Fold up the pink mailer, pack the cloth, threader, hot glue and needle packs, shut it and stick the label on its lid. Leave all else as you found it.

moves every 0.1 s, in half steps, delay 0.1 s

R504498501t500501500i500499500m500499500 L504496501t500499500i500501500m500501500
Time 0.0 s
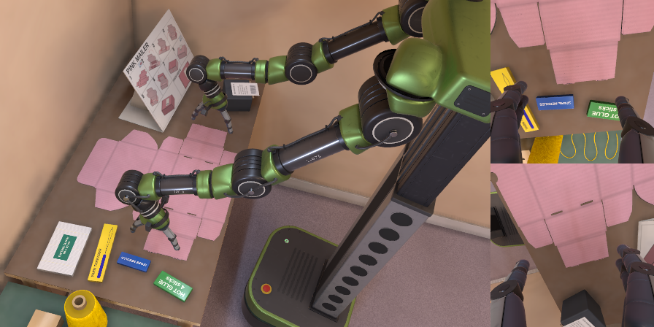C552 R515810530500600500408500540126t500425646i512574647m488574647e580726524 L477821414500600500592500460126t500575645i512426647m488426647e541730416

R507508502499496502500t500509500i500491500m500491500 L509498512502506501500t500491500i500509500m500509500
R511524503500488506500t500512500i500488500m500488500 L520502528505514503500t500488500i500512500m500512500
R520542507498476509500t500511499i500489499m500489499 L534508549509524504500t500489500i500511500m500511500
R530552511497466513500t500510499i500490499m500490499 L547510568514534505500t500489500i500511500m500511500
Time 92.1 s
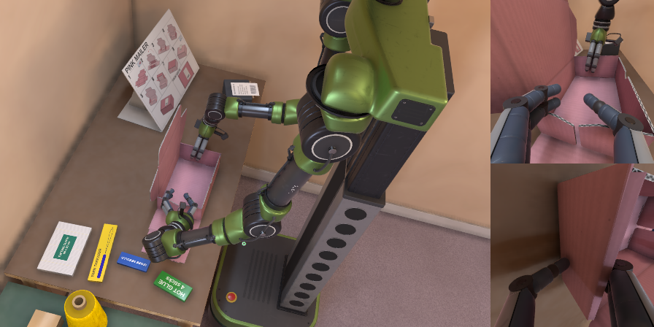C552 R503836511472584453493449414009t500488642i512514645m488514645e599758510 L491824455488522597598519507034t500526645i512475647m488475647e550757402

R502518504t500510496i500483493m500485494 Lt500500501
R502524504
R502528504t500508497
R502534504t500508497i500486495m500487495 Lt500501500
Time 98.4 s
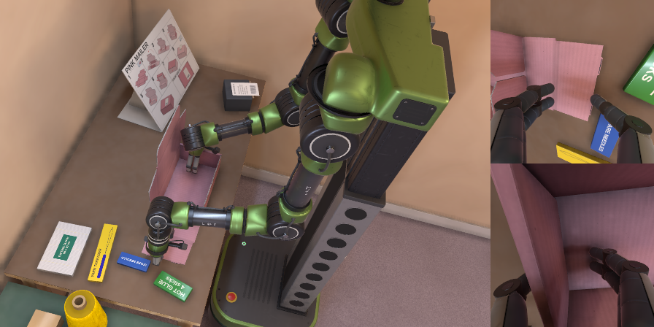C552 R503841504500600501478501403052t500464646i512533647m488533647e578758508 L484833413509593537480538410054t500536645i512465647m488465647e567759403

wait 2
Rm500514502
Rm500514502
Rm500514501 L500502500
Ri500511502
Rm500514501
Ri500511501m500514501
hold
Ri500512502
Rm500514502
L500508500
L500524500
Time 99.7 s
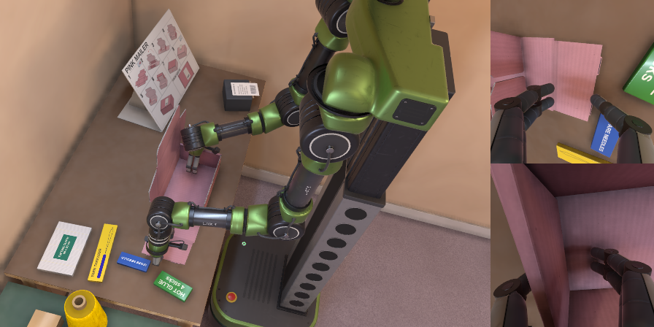C552 R503841505500600501478501403053t500464646i512534646m488534646e578758508 L484834413508593537479538410054t500536645i512465647m488465647e567759403

L500536500
L500536504
L500524510
Rm500515503 L501512518
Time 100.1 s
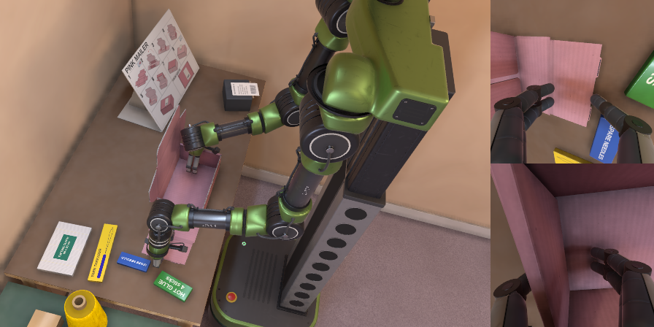C552 R503841505500600501478501403053t500464646i512534646m488534646e578758508 L484838413508593537479538410054t500536645i512465647m488465647e566759403

L505510524
Ri500511503 L505508528500500500500
L505504528t500499501
Ri500512503 L505496524
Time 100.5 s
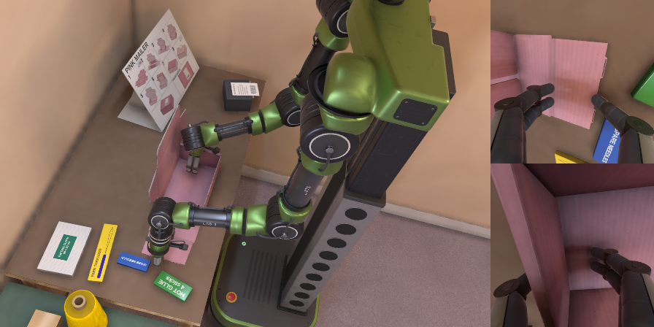C552 R503841505500600501478501403053t500464646i512534646m488534646e578758508 L484838415508593535479536409056t500538645i512465647m488465647e566759403

L505482520t500495501
Rm500516502 L505464520t500491501
L505446524t500487500
L508438532t500484499
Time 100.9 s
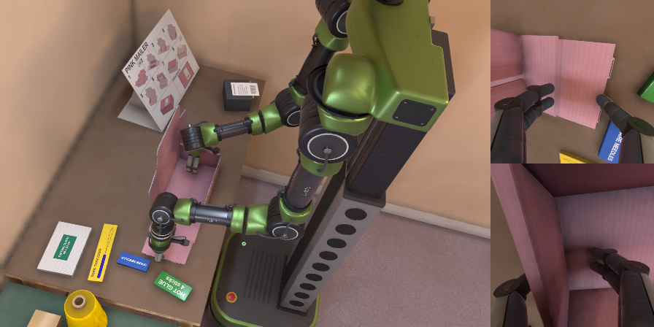C552 R503841504500600501478501403052t500464646i512534647m488533647e578758508 L485836417507594535479535409064t500546646i512465647m488465647e567759403

Rm500517502 L510438542t500481499
Ri500514503 L513444551t500479498
L513450551t500476497
R502524500m500517502 L510454540t500475497
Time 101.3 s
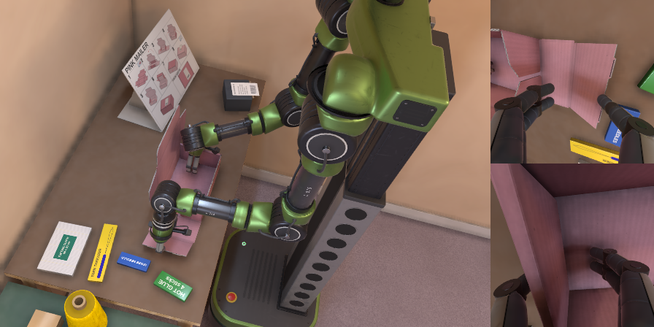C552 R503841504500600501478501403052t500464646i512533647m488533647e578758508 L485827420507594534479535409065t500547647i512465647m488465647e569759403

Ri500515502 L502470510t500476497
L492496466t500483497
Rm500516501 L483522433t500504501
L480552423t500512502
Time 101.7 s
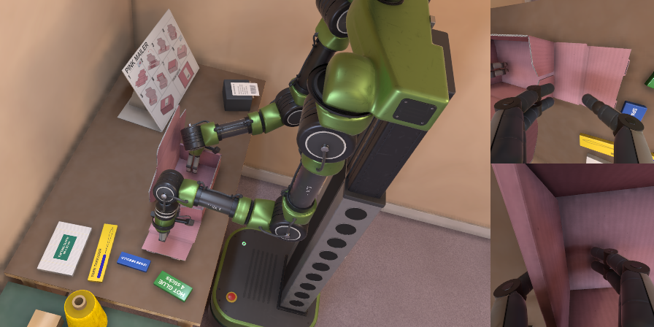C552 R503841505500600501478501403054t500464646i512535647m488535647e578758508 L487820425508593535479536409041t500523644i512465647m488465647e570759403

L485578435t500513502
Ri500512502m500514502 L488596457t500508501
Rm500514502 L493590476
L498562490
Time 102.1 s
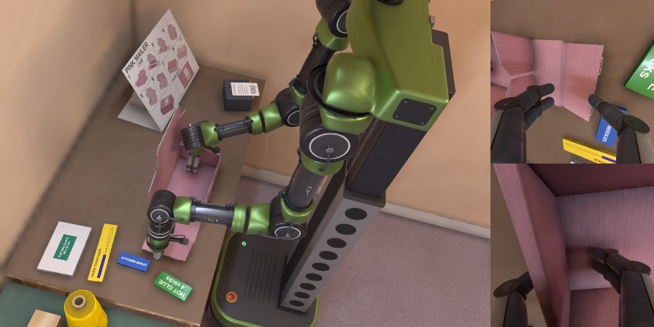C552 R503841505500600501478501403055t500464646i512535647m488536647e578758508 L484830413508593537479538410051t500534645i512465647m488465647e568759403

Rm500513501
L498510498
Ri500512501
hold
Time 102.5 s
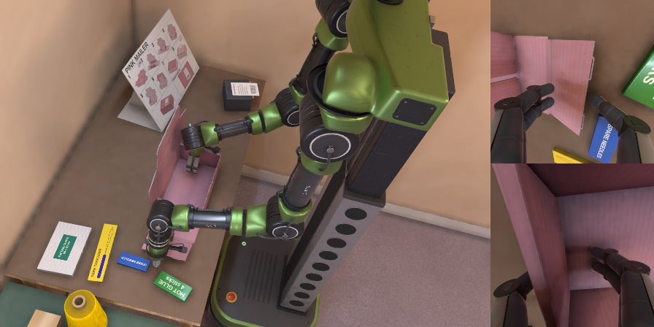C552 R503841505500600501478501403054t500464646i512535647m488536647e578758508 L484837412508593536479537410053t500535646i512465647m488465647e566759403

L496502502t500503500i500497500m500497500
Ri500512502m500513502 L479502517502500500500t500512500i500489500m500489500
L458504534504500498500t500520500i500481500m500481500
Rm500512502 L443502561506500498500t500520500i500481500m500481500
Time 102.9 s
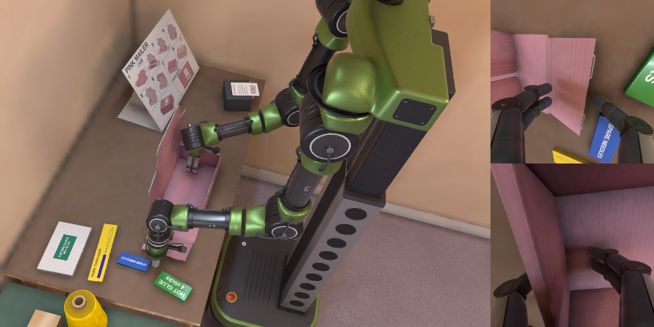C552 R503841505500600501478501403054t500464646i512535646m488535646e578758508 L483838413508593537479538410066t500542646i512459647m488459647e566759403

L448502581506500498500t500516499m500487499
L492504580508500498500t500514499
L545506570510500498500t500509499
L591504552516502497500t500504500
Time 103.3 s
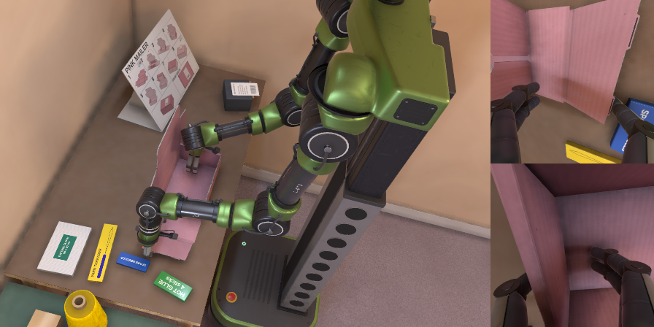C552 R503841505500600501478501403054t500464646i512535646m488535646e578758508 L476836424508592537480538410104t500564644i512444647m488443647e557758405

L618502540524502495500t500497502
Rm500511503 L622494532534500490500t500495502
L613486526541500488500t500493502
L575474528547498486500t500493502
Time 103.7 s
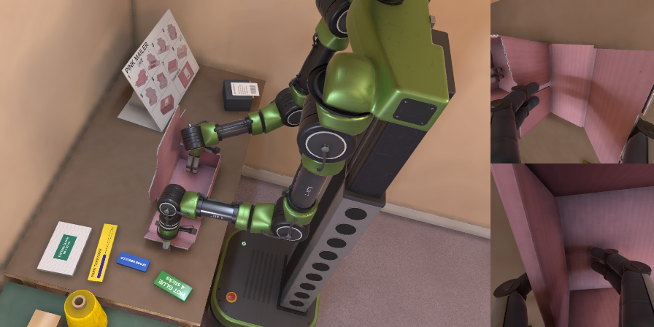C552 R503841505500600501478501403054t500464646i512535646m488535646e578758508 L492834430510588546479547414105t500565644i512443647m488443646e571759402

L530458535551498485500t500493502
L490444547553498485500
Ri500512502 L465434560553500487500t500493501
Rm500511502 L457432570555500487500t500486503
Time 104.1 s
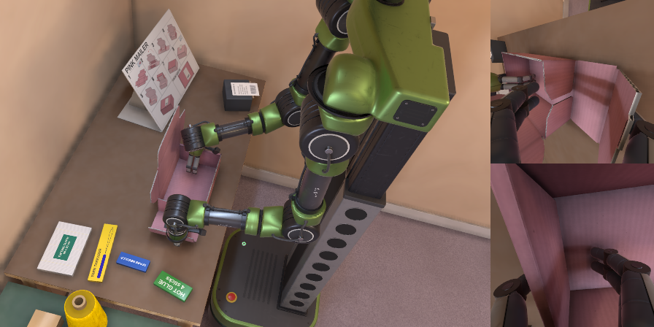C552 R503841504500600501478501402053t500464646i512534646m488534647e578758508 L498827435515573567484568429111t500571643i512443647m488443646e577758402

L462438574556502489500t500479505
L475450565558502489500t500474506
Rm500516502 L489462553560502489500t500471506
Rt500503499m500517502 L500480538561502487500t500470505
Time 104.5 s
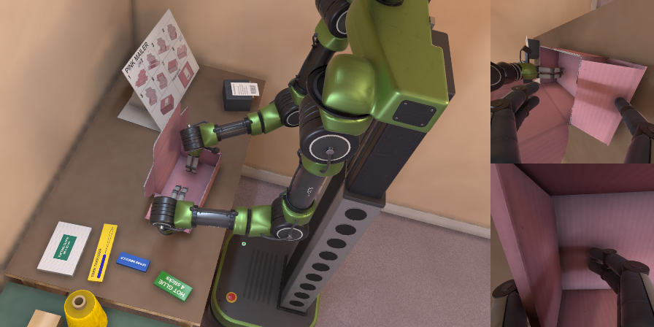C552 R503841505500600502477502403054t500461646i512533646m488531646e578758508 L492817443518555582489584447113t500572642i512443647m488443646e569759403

Rt500506499i500515503m500518502 L503490530565502487500t500467505
Rt500504499i500502501m500502501 L503506518565502487500t500479502
Rt500509499i500494500m500493500 L498506500559500487500t500495501
Rt500515497i500489498m500488498 L495502488542500490500t500502501
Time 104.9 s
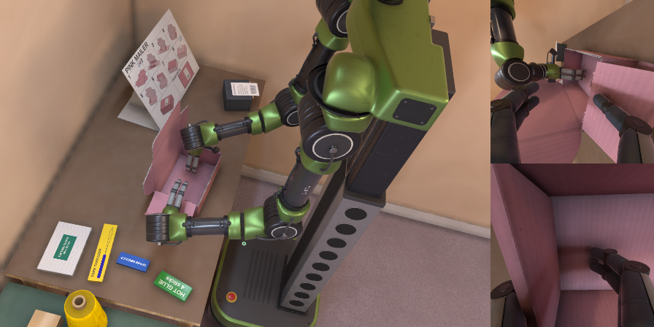C552 R503841505500600501477501403057t500460646i512534646m488533646e578758508 L493815447522529593494596471081t500541647i512443647m488443646e564759403

Rt500517497i500487498m500487498 L497500488524500495500t500508500
Rt500518497m500487498 Lt500511500
Ri500491499m500490499 Lt500514499
Rt500513499i500498501m500497501 Lt500515499
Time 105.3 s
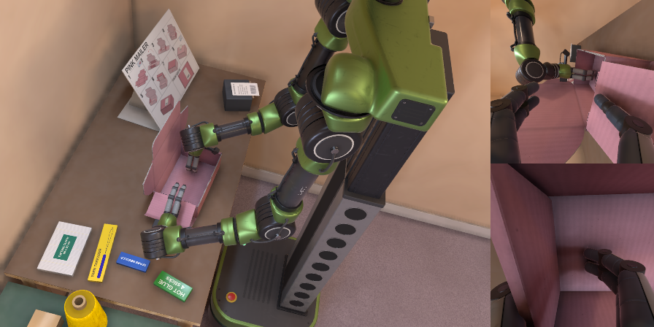C552 R503841505500600502477502403048t500460645i512525644m488525644e577758508 L492814445523511597498599489083t500543647i512443647m488443646e559758402

Rt500509500i500502502m500502502 Lt500517498
Rt500506500i500504502m500504502 Lt500520497
Rt500504500i500505502m500506502 Lt500522497
Rt500503500i500506502m500507502 Lt500524496
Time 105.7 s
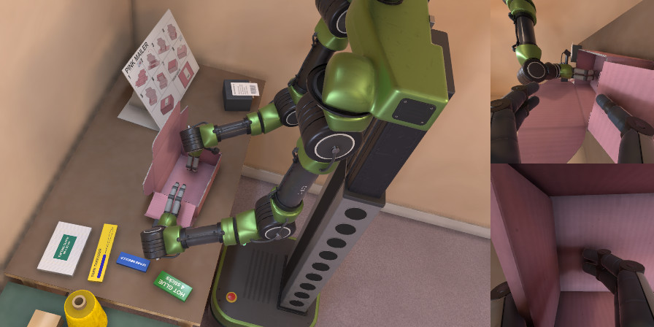C552 R503841505500600503477503403046t500460645i512524644m488522644e577758507 L492813445523510597498599490086t500546647i512443647m488443646e559758402

Rt500503500i500507502 Lt500526495
Rt500502501i500508503m500508503 Lt500528494
L502510502t500529494
Lt500531493
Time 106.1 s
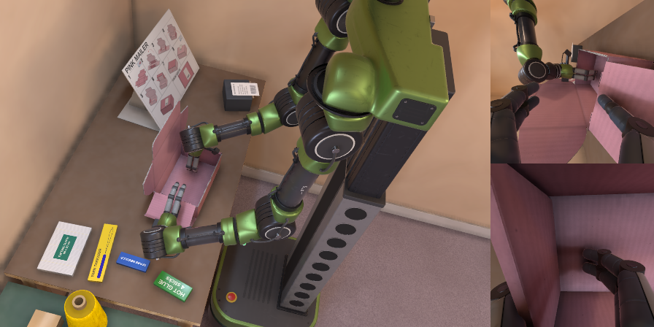C552 R503841505500600503477503403047t500458645i512524644m488522644e577758507 L492813445523510597498599490088t500548647i512443647m488443646e559758402

Rt500502500m500509503 Lt500532492
Lt500534491
Lt500536490
Rt500501500i500509503 L502510500t500513497i500503499m500505500
L500490494t500494499i500511499m500512500
L497464486t500490500i500511500m500512500
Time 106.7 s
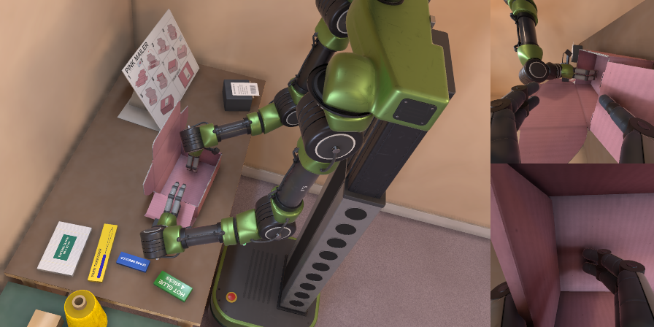C552 R503841505500600503477503403047t500458645i512524644m488522644e577758507 L492813445523510597498599490089t500550646i512444647m488444646e559758402

L494434468t500488500i500513500m500512500
L490420454t500488500i500513500m500512500
L492440456492500502500t500495500i500512500m500512500
L493468470482500503500t500495500i500506500m500510500
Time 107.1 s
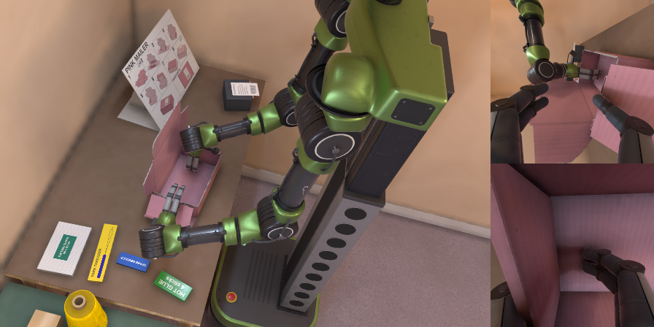C552 R503841505500600503477503403048t500458645i512524644m488522644e577758507 L491805441522511597497599489062t500538646i512459646m488459646e561759402

L495492482470500505500t500496500i500505500m500505500
L495504488462500508500i500502500m500501500
L495508488456500510500t500489498i500509499m500507499
L495510488452502510500t500497500i500502500m500502500
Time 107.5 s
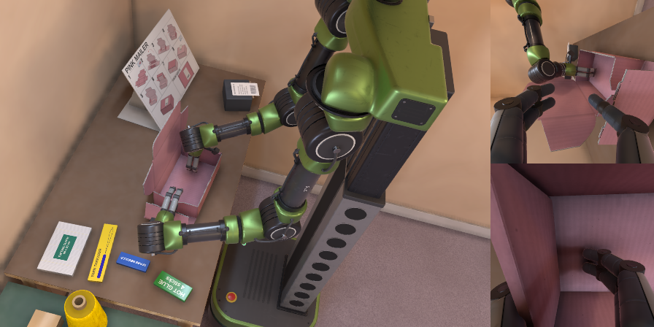C552 R503841505500600503477503403048t500458645i512524644m488522644e577758507 L490802437522524595495597476049t500533646i512466646m488467647e563759402

L495510488452502510500t500502500i500501500
L495510488452500510500
L495510488452500510500
L495510488452500510500
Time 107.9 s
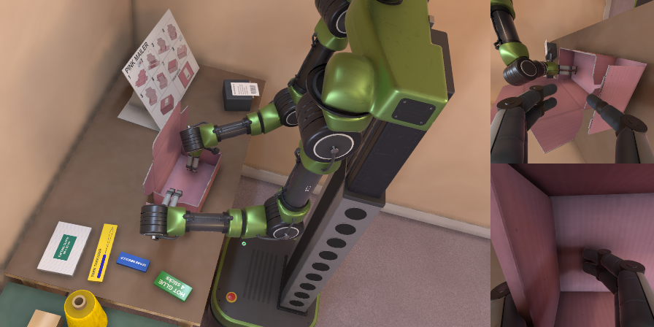C552 R503841505500600503477503403048t500458645i512524644m488522644e577758507 L489804435520549585490587452044t500531645i512469646m488470646e566759403

L495510488452500510500
L497510488453500512500
L497508488453500512500
L499508488453500512500
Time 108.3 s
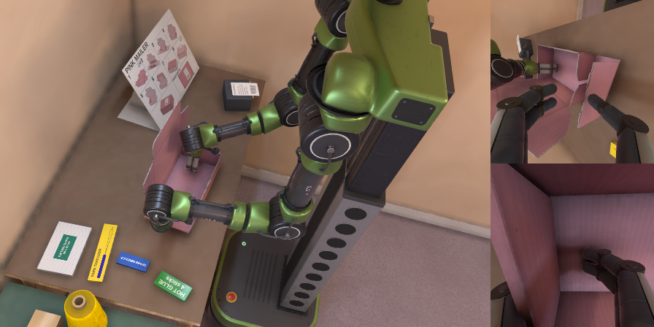C552 R503841505500600503477503403048t500458645i512524644m488522644e577758507 L488806433517570569485571431046t500532645i512469646m488469646e568759403

L497508488452500510500
L497510488452500510500
L499510488452500510500
L499510488453500512500
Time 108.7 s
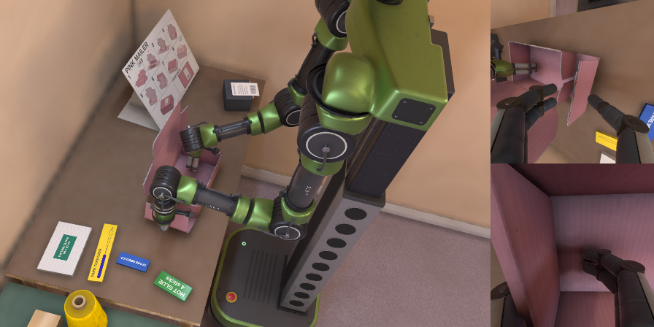C552 R503841505500600503477503403048t500458645i512524644m488522644e577758507 L488808430512587548481549415046t500532645i512469646m488469646e569759403

L500510490455500512500
L500508490459500512500
L500508492466502510500
L500506494474502507500
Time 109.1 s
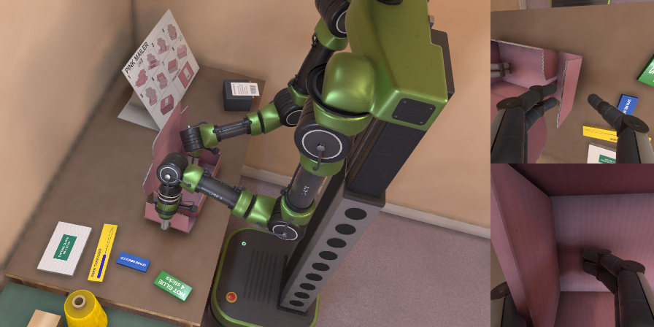C552 R503841505500600503477503403048t500458645i512524644m488522644e577758507 L488810428506597525479525406046t500532645i512469646m488469646e569759402

hold
hold
L500500498
hold
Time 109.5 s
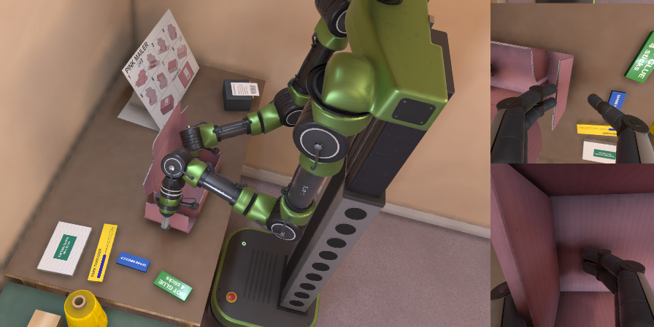C552 R503841505500600503477503403048t500458645i512524644m488522644e577758507 L488810427503599514477514404046t500532645i512469646m488469646e569759402

hold
hold
hold
L502500498
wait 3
L491514514500502500500
L479526529500506500500
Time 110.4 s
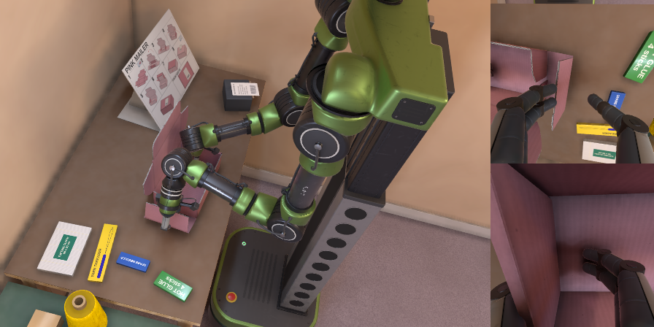C552 R503841505500600503477503403048t500458645i512524644m488522644e577758507 L488810427503599514477514404046t500532645i512469646m488469646e569759402

L468536542500510500500
L466540542500512500500
L476548531500510500500
L487554517
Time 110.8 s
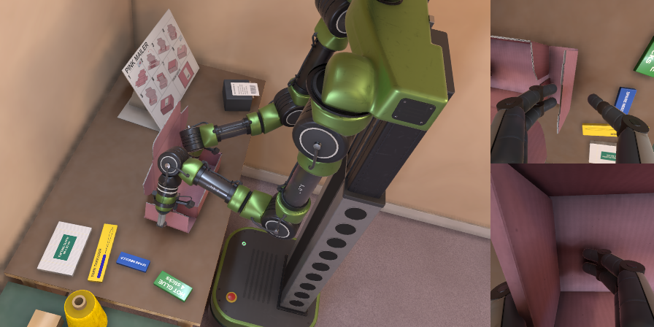C552 R503841505500600503477503403048t500458645i512524644m488522644e577758507 L485814431503599513474514404046t500532645i512469646m488469646e565759404

L496560506
L500558500
L500544500
L500524500500500500500
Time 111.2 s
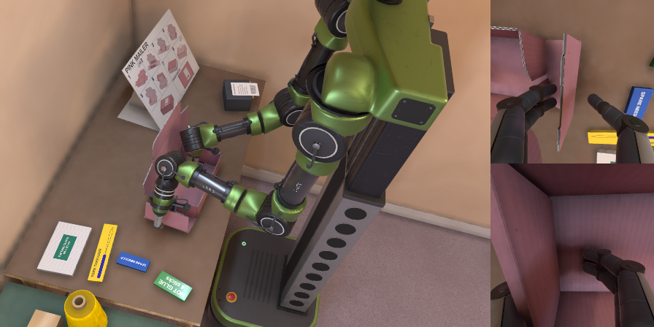C552 R503841505500600503477503403048t500458645i512524644m488522644e577758507 L482824434504599513471513405046t500532645i512469646m488469646e562759406

hold
hold
hold
Lt500496500i500504500m500504500
Lm500505500
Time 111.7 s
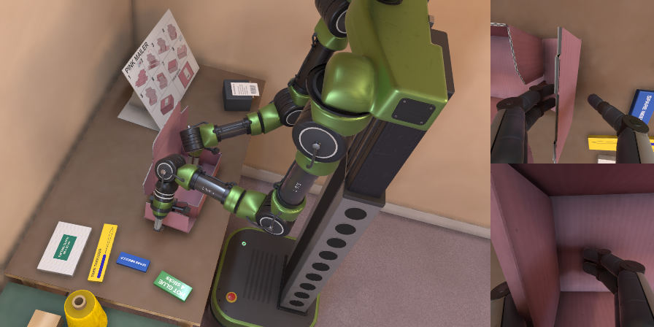C552 R503841505500600503477503403048t500458645i512524644m488522644e577758507 L482827434504599513471513405046t500532645i512469646m488470646e562758406

Lt500495500i500504500
Lt500496500i500504500m500505500
Lt500496500i500504500m500505500
Lt500496500i500504500m500505500
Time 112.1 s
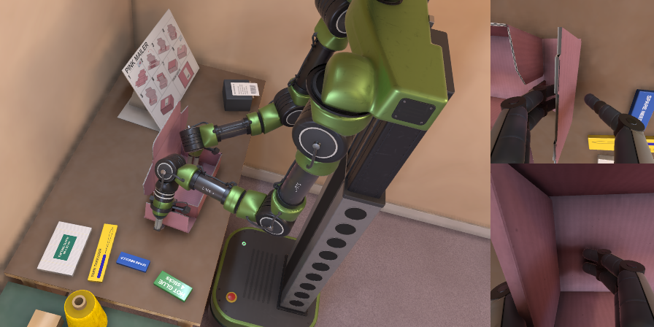C552 R503841505500600503477503403048t500458645i512524644m488522644e577758507 L482827434504599513471513405034t500526645i512474646m488475646e562758406

Lt500496500i500504500m500505500
Lt500496500i500504500m500505500
Lt500496500i500504500m500505500
Lt500496500i500504500m500505500
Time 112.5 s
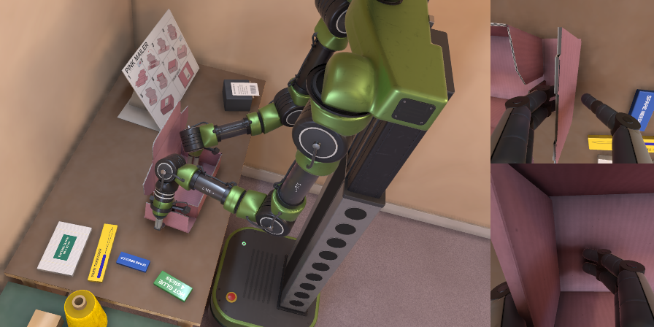C552 R503841505500600503477503403048t500458645i512524644m488522644e577758507 L482827434504599513471513405024t500521645i512479646m488481646e562758406

Lt500496500i500504500m500505500
Lt500496500i500504500m500505500
Lt500496500i500504500m500505500
Lt500496500i500504500m500505500
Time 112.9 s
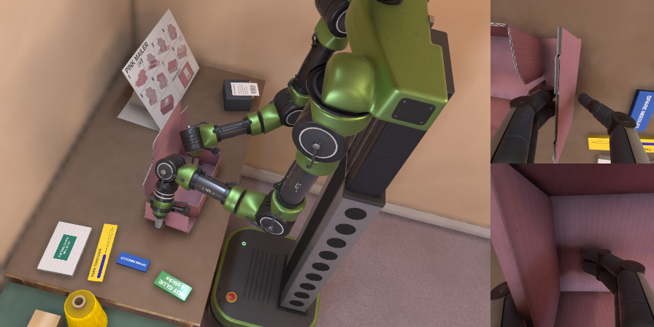C552 R503841505500600503477503403048t500458645i512524644m488522644e577758507 L482827434504599513471513405016t500517645i512483646m488486647e562758406

Lt500496500i500504500m500505500
Lt500496500i500504500m500505500
Lt500496500i500504500m500505500
Lt500496500i500504500m500504500
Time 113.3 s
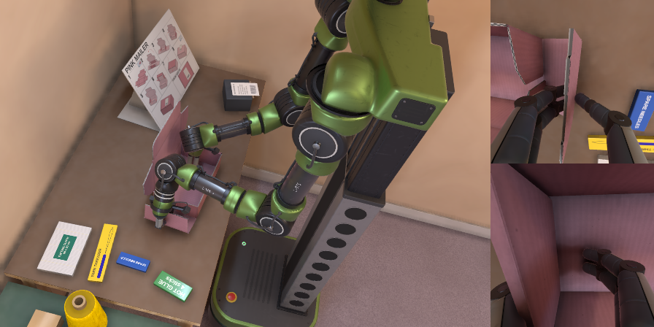C552 R503841505500600503477503403048t500458645i512524644m488522644e577758507 L482827434504599513471513405006t500512645i512488646m488492647e562758406

Lt500501500i500504500m500501499
Lt500501500i500504500m500500499
Li500504500
Lt500495498i500502499m500505498
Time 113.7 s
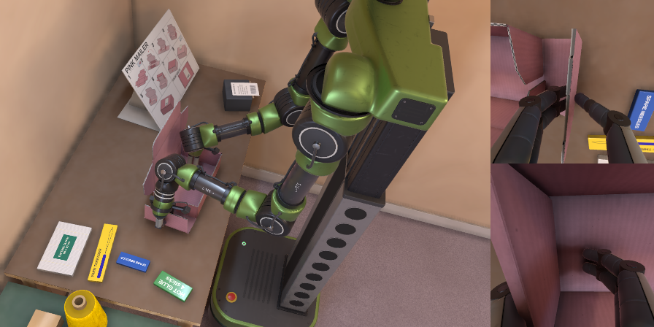C552 R503841505500600503477503403048t500458645i512524644m488522644e577758507 L482827434504599513471513405003t500512646i512492646m488493647e562758406

Lt500484493i500509495m500512495
Lt500476487i500516491m500519491
Lt500475485i500518490m500521489
Lt500477486
hold
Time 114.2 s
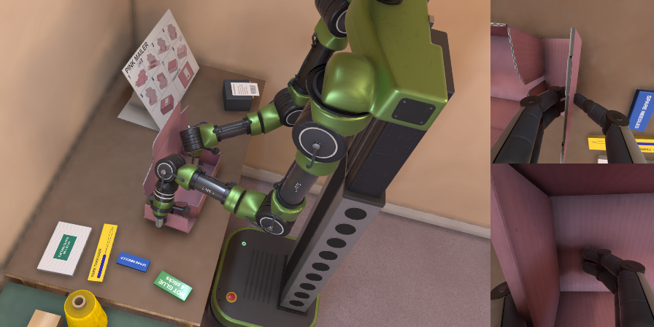C552 R503841505500600503477503403048t500458645i512524644m488522644e577758507 L482827434504599513471513405000t500508644i512494645m488495646e562758406

Lt500478487
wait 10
L502490506496500500500
L505482514492500502500
L507474522488500505500m500522488
L509472526486500505500
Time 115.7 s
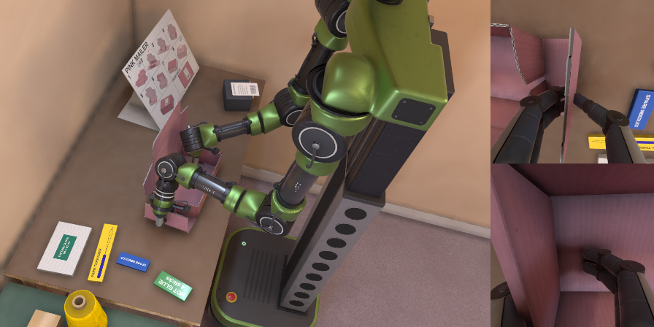C552 R503841505500600503477503403048t500458645i512524644m488522644e577758507 L483826435503599511471512405000t500508644i512494645m488495646e562758406

L509472528486500505500
L509472530486500503500
L510474532486500503500
L510476532486500503500
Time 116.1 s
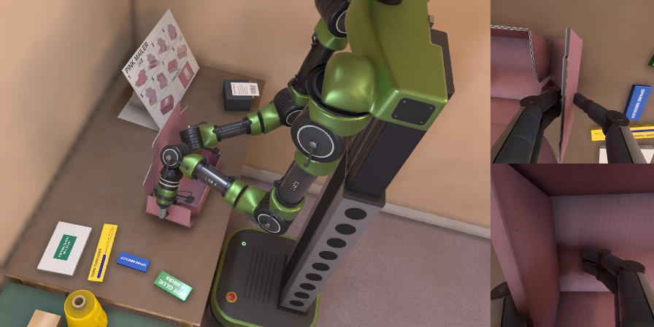C552 R503841505500600503477503403048t500458645i512524644m488522644e577758507 L484822439501600504470504405000t500508644i512494645m488495646e561758407

L510478534486500505500
L512478535486500505500
L512480537486500505500
L512482537488500503500
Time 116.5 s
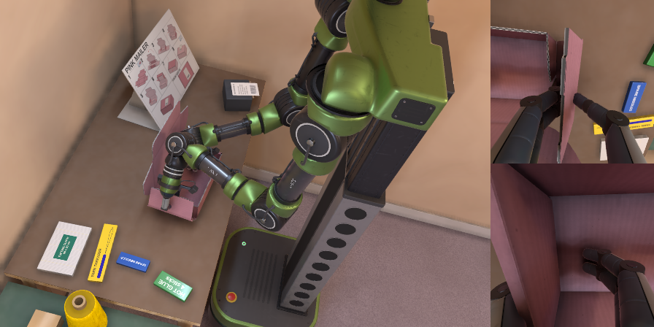C552 R503841505500600503477503403048t500458645i512524644m488522644e577758507 L485818444498600496470495405000t500508644i512494645m488495646e559758410

L507488526
L505492514496498500500t500479488
hold
hold
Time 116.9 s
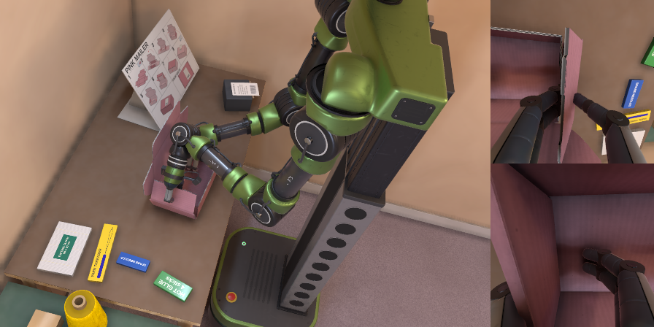C552 R503841505500600503477503403048t500458645i512524644m488522644e577758507 L487816448497599490470490405000t500508644i512494645m488495646e557758413

L500498500500500500500
hold
L498500492504500500500t500489495i500509496m500512495
L493504476512500497500t500500501i500501500m500501500
L488510459520500495500t500501500i500499500m500499500
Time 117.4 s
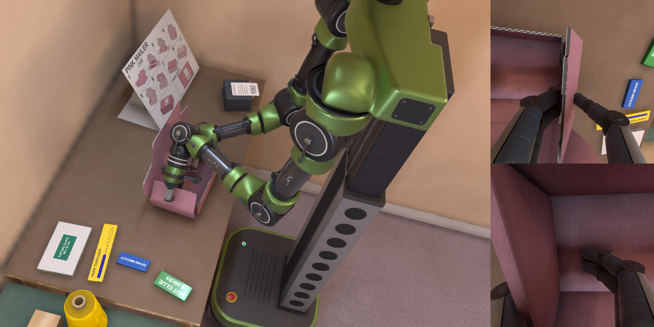C552 R503841505500600503477503403048t500458645i512524644m488522644e577758507 L487816449497599490471489405000t500508644i512494645m488495646e557758413

L483514447528500491500t500502499i500497499m500497499
L483506443532500490500t500503499i500497499m500497499
L483490447536500490500t500508500i500491500m500489500
L486468451536500490500t500517501i500483501m500482501
